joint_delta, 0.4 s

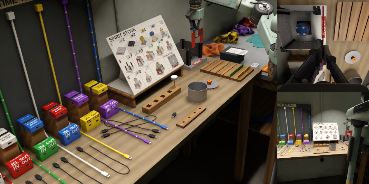R joints 44 116 -82 70 -66 106 -69, 788 -44 1064, -2 1 -100, -98 -18 1, 1. Torso joints 618. Base. Camera -417 1284 1703, 70 -52 -49, -63 -78 -8

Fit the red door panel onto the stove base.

R465495484456482498484499 B500500500
